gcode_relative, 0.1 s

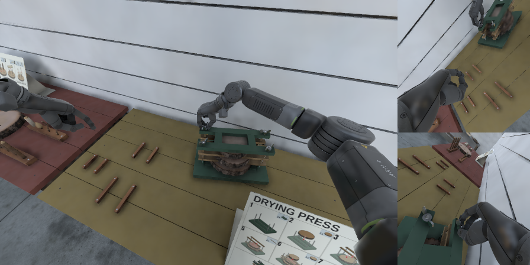R 567 -52 191, 0 0 -100, 42 91 0, 4, tips 15 37 123, 26 58 125, 3 53 123, -10 41 57, -21 41 52. L 399 371 337, -17 12 -98, -80 56 21, 0, tips 33 -78 94, 28 -110 121, 5 -40 64, -10 -37 59, -22 -37 55. Base. Camera 72 -2 684, 68 -3 -73, -4 -100 0

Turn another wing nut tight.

T1 G91 G1 X-0.3 Y0.2 Z-0.1 A-0.1 B0.0 C-7.0 S0.0
